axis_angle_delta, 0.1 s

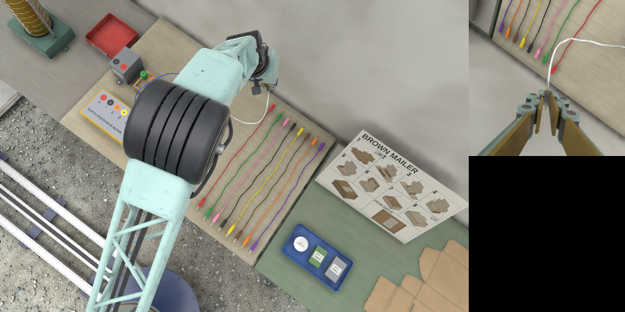R 1002 145 217, 38 -18 -91, -36 87 -32, 11. Camera 419 0 1282, 26 8 -96, 58 -81 9

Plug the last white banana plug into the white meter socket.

position: -3.9 0.5 5.0; rotation: -0.75 0.07 0.66 17.2; gripper: 0.0
